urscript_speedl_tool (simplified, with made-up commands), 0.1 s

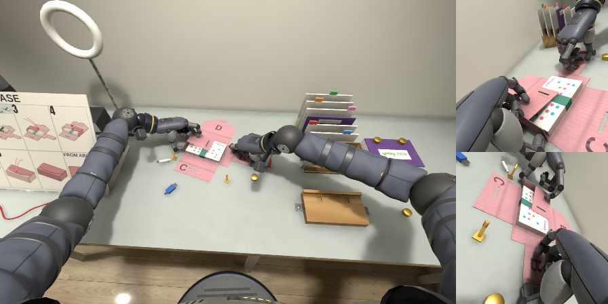R 56 607 408, -4 100 4, -79 -6 61, 30, tips 16 16 107, 16 77 107, 6 44 74, -10 40 66, -21 39 59. L -132 590 472, 45 88 -14, -78 31 -54, 37, tips 15 -11 112, 15 -82 113, 6 -44 74, -10 -40 66, -21 -39 59. Base. Camera 1409, 0 81 59, 100 0 0

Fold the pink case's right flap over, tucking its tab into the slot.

right: speedl(in_tool([0.004, 0.019, -0.062, 0.00, 0.00, 0.00]), a=5)
right: rq_move(184)
right: set_thumb([0.000, 0.000, 0.000])
right: set_index([0.000, 0.000, 0.000])
right: set_middle([0.000, 0.000, 0.000])
right: set_ring([0.000, 0.000, 0.000])
right: set_little([0.000, 0.000, 0.000])
left: speedl(in_tool([0.000, 0.000, 0.000, 0.00, 0.00, 0.00]), a=5)
left: rq_move(160)
left: set_thumb([0.000, 0.000, 0.000])
left: set_index([0.000, 0.000, 0.000])
left: set_middle([0.000, 0.000, 0.000])
left: set_ring([0.000, 0.000, 0.000])
left: set_little([0.000, 0.000, 0.000])
set_base([0.000, 0.000, 0.00])
